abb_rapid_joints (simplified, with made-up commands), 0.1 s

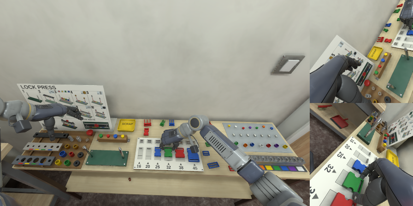R joints 38 42 -76 80 72 -72 -61, 447 -49 827, 0 0 -100, -2 100 0, 22, tips 15 21 124, 15 71 125, 7 45 63, -10 42 56, -22 42 51. L joints 79 50 -45 107 71 -102 -25, 408 367 1044, 0 0 -100, -87 50 0, 96, tips 15 12 123, 21 -106 124, 4 -106 125, -13 -107 122, -28 -104 102. Torso joints 616. Base. Camera 115 5 1481, 71 3 -70, 5 -100 0
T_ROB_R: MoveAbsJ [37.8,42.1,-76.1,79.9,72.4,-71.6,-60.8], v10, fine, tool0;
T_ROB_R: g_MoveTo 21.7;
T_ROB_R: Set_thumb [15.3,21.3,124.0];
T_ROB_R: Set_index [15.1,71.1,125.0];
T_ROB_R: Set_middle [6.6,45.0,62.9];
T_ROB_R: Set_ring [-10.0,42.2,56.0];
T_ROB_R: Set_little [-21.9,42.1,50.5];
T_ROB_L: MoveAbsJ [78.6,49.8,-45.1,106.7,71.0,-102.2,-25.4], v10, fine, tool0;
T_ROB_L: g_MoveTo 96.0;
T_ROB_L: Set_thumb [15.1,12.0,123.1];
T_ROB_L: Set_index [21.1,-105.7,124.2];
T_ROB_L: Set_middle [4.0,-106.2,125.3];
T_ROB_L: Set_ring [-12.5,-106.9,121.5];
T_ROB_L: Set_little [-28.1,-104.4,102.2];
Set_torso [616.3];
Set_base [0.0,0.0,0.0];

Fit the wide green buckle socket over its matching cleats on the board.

T_ROB_R: MoveAbsJ [37.8,42.0,-76.1,79.7,72.3,-71.4,-61.0], v30, fine, tool0;
T_ROB_R: g_MoveTo 7.3;
T_ROB_R: Set_thumb [15.3,24.3,123.5];
T_ROB_R: Set_index [15.5,67.1,124.5];
T_ROB_R: Set_middle [6.6,44.6,63.0];
T_ROB_R: Set_ring [-10.5,41.7,56.7];
T_ROB_R: Set_little [-21.6,42.1,50.4];
Set_base [0.1,0.0,0.0];
